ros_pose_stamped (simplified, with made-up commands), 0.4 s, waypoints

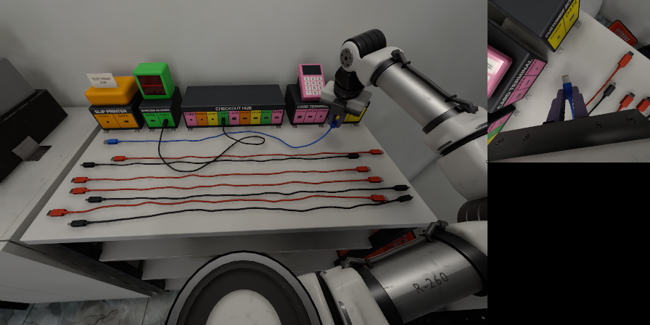R 725 -287 79, 23 -19 -96, -62 -78 0, 15. Base. Head 0 49. Camera 248 0 429, 66 0 -75, 0 -100 0
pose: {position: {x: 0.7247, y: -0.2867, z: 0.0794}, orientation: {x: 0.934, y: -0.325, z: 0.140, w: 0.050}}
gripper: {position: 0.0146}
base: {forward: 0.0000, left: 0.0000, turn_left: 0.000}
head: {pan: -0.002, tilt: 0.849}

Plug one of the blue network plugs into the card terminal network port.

pose: {position: {x: 0.7287, y: -0.2314, z: 0.0695}, orientation: {x: 0.985, y: -0.081, z: 0.150, w: 0.013}}
gripper: {position: 0.0004}
base: {forward: 0.0002, left: 0.0000, turn_left: 0.000}
head: {pan: -0.002, tilt: 0.846}
